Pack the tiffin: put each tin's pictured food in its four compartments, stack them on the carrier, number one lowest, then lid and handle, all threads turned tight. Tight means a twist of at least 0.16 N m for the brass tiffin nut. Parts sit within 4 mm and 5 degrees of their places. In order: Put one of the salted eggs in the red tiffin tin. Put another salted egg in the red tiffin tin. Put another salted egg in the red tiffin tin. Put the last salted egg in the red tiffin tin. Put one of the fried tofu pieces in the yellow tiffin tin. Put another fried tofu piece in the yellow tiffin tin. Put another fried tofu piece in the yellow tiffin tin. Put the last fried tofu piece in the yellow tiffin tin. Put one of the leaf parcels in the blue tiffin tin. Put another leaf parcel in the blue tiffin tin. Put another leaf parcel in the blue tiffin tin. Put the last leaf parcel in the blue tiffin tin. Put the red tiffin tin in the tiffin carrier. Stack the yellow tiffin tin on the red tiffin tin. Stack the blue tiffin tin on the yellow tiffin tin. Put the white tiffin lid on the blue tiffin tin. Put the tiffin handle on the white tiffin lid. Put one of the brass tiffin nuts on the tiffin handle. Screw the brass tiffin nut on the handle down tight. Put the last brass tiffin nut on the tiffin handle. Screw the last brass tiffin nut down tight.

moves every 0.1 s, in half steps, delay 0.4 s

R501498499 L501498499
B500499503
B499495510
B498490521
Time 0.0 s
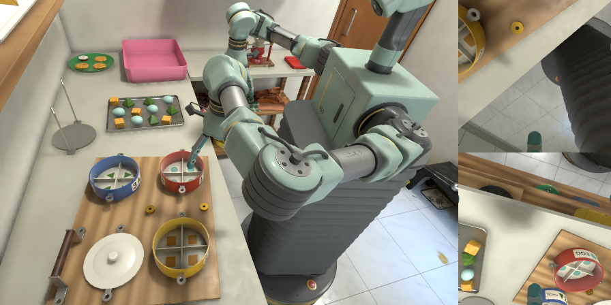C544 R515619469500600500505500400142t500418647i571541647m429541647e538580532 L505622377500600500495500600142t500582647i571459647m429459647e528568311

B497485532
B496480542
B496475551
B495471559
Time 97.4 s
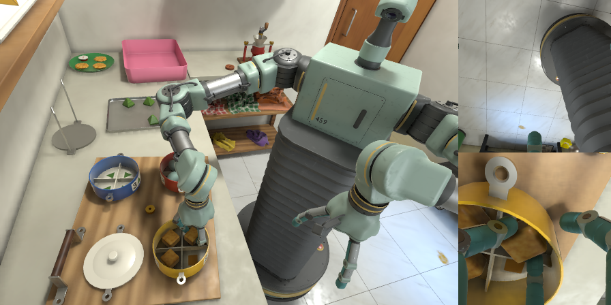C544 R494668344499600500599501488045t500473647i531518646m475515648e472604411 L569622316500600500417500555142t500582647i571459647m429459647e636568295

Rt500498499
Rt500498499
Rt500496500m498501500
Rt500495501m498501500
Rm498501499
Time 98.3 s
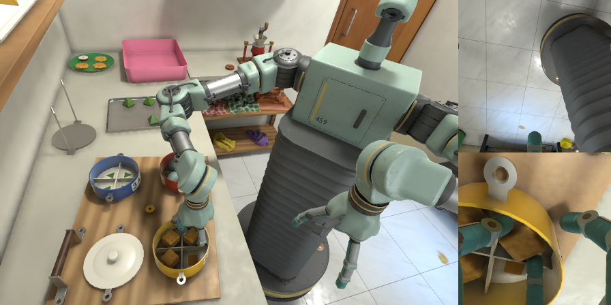C544 R493669344499600500599501488051t500467646i531518646m472517648e472604411 L569622316500600500417500555142t500582647i571459647m429459647e636568295

hold
hold
hold
Rt500501500m500499500
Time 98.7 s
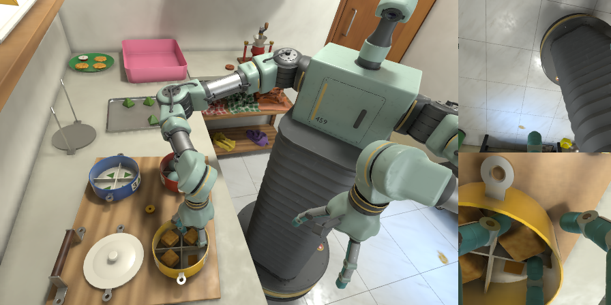C544 R493669344499600500599501488053t500466647i531518646m471517647e472604411 L569622316500600500417500555142t500582647i571459647m429459647e636568295

R503496503
R503488503
R503476503
R500452503m500501500
R498432510
R492422530500502500500
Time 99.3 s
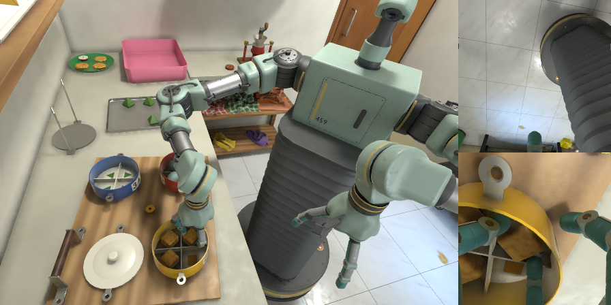C544 R493669344499600500599501488053t500466646i531518646m471517647e472604411 L569622316500600500417500555142t500582647i571459647m429459647e636568295

R485426553500504500500
R474444583501508499500
R465464605501510499500
R459480622501512499500
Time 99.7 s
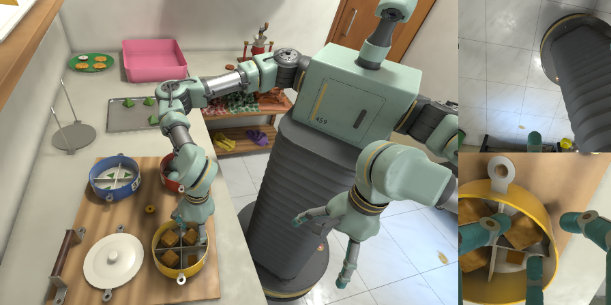C544 R493660345499600500599501488053t500466646i531518646m471517647e470598413 L569622316500600500417500555142t500582647i571459647m429459647e636568295

R456486628500512500500
R456488628500512500500
R457490626500512500500
R459492628500512500500
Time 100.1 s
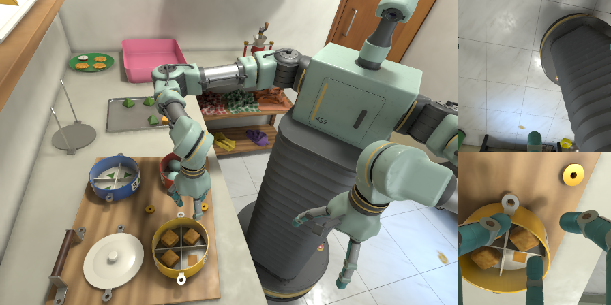C544 R489651358500600500599500484053t500466646i531518646m471517647e467594424 L569622316500600500417500555142t500582647i571459647m429459647e636568295

R459494628501512501500
R457496629503512500500
R457498626501512499500
R457498629500512500500
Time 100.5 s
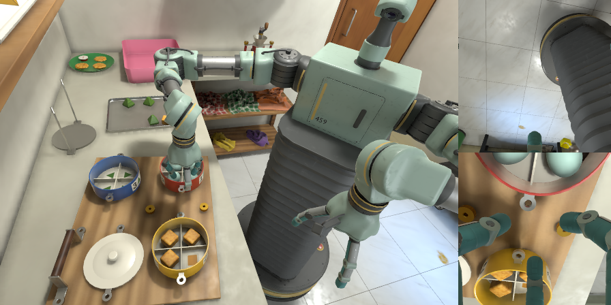C544 R480649384500600499597500476053t500466646i531518646m471517647e465591456 L569622316500600500417500555142t500582647i571459647m429459647e636568295

R457498629500512500500
R459498628501514501500
R457500626500514500500
R457500626501512501500
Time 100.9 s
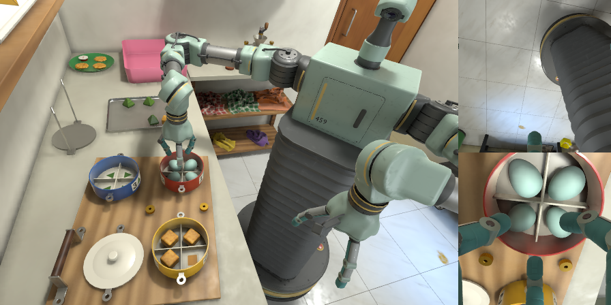C544 R473649404500600500595500469053t500466646i531518646m471517647e469588475 L569622316500600500417500555142t500582647i571459647m429459647e636568295

R456502628500512500500
R457504626500512500500
R457508626500514500500e561484564
R459510628501512501500
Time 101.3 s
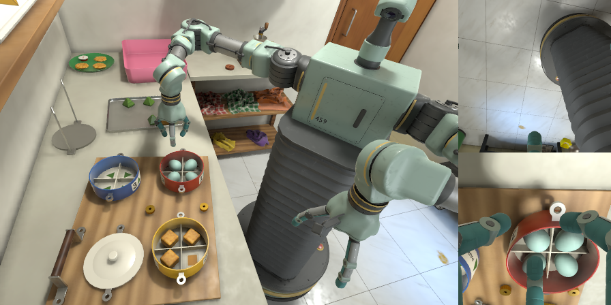C544 R464650430500600500592500461053t500466646i531518646m471517647e483581501 L569622316500600500417500555142t500582647i571459647m429459647e636568295

R459510625501512501500
R460510618501512501500
R466508604500510500500
R476504579500508500500
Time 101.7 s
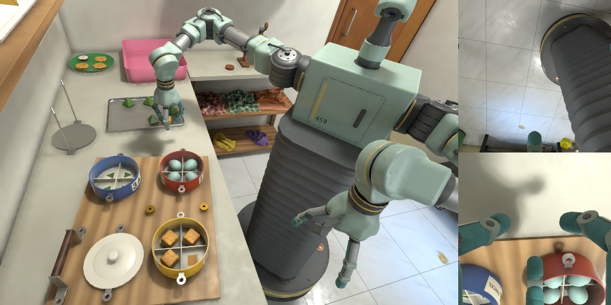C544 R456651454500600500589500454053t500466646i531518646m471517647e495577513 L569622316500600500417500555142t500582647i571459647m429459647e636568295

R485502553
R492498527501502501500
hold
R501496501
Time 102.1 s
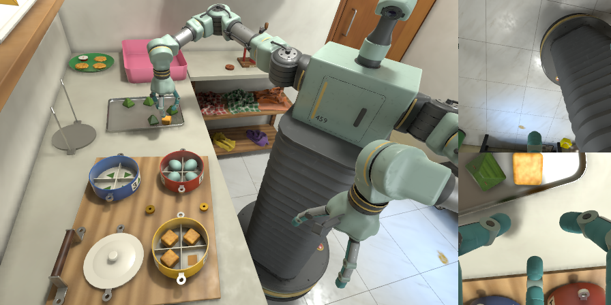C544 R448653474500600500585500448053t500466646i531518646m471517647e501575518 L569622316500600500417500555142t500582647i571459647m429459647e636568295

hold
hold
hold
hold
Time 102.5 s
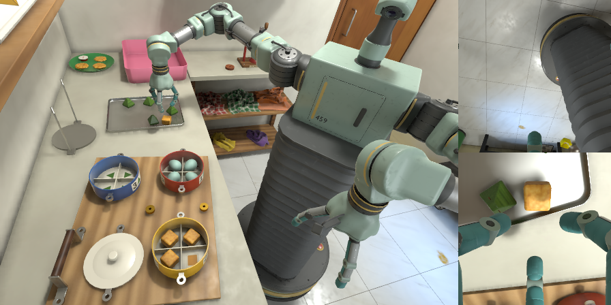C544 R447654479500600500584500446053t500466646i531518646m471517647e502575519 L569622316500600500417500555142t500582647i571459647m429459647e636568295

R504496499
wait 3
R506516500t500498500m498501499
R506536500
R507562499e487524493
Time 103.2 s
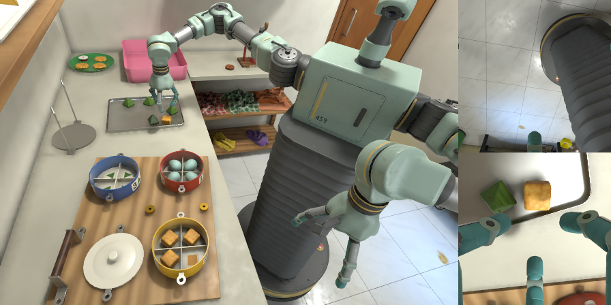C544 R447654479500600500584500446053t500466646i531518646m471517647e502575519 L569622316500600500417500555142t500582647i571459647m429459647e636568295

R506574500m499500500e480532488
R506572500
R504558502
R504538502
R503522500500500500500
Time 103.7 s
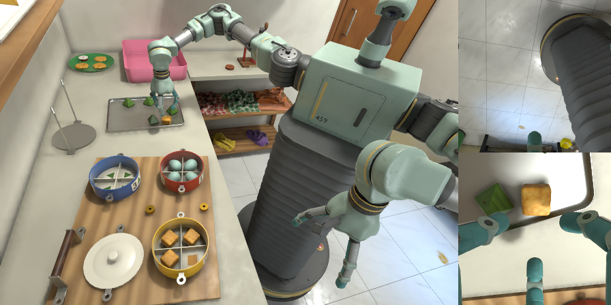C544 R447662479500600500584500446055t500464646i531518646m469518646e500578518 L569622316500600500417500555142t500582647i571459647m429459647e636568295

hold
hold
hold
Rt500503501i498499501
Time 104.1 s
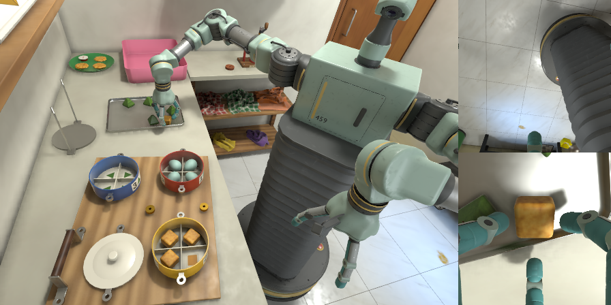C544 R448672479500600500584500447055t500464646i531518646m469518646e498581516 L569622316500600500417500555142t500582647i571459647m429459647e636568295

hold
Rt500504500
Rt500505499i498499500
Ri498499500
Rt500503500i498499501
hold
